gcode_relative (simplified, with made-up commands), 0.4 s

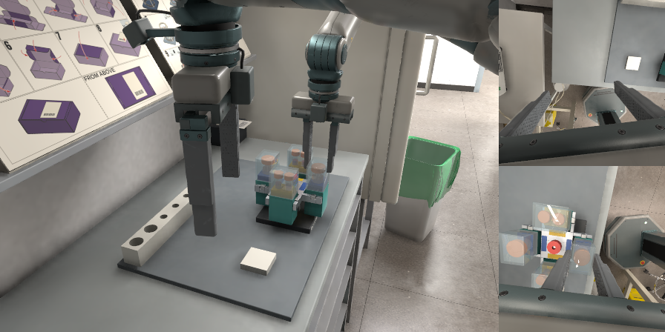R 505 -222 1067, 0 -1 -100, -97 24 -1, 43. L 635 204 1230, 0 0 -100, 0 -100 0, 128. Base. Camera 523 620 1484, 15 -88 -45, -99 -16 -2

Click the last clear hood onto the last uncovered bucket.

T1 G91 G1 X-0.8 Y0.2 Z-18.1 A0.0 B0.0 C0.0 S33.2
T2 G91 G1 X-1.2 Y0.2 Z0.6
